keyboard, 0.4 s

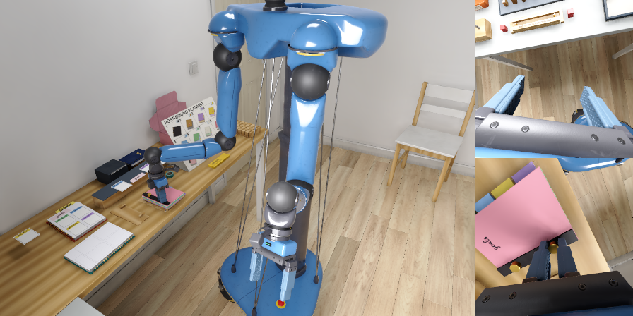R -374 873 1137, 0 100 0, 62 0 -79, 17. L 54 674 516, -16 89 -43, -65 23 72, 94. Base. Camera 919, -2 51 86, 100 4 0

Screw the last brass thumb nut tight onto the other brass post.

R> e45 x17
